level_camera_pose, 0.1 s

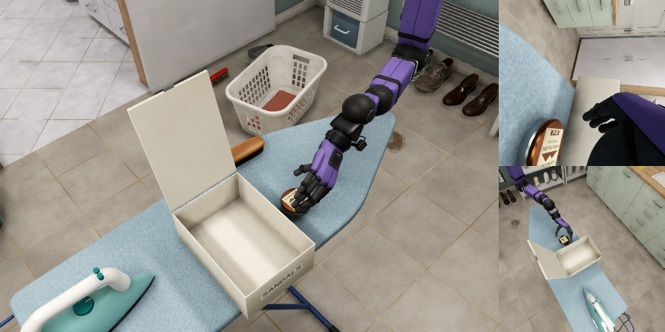R 79 862 692, -74 67 -1, 2 1 -100, 93, tips 15 -10 122, 21 103 119, 4 105 123, -13 105 119, -28 102 98. Base. Camera 1805, -4 74 67, 100 5 0
R520715423426567499502501400093t500500500i500500500m500500500r500500500l500500500 B500500500

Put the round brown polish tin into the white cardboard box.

R518723423426567499502500400093
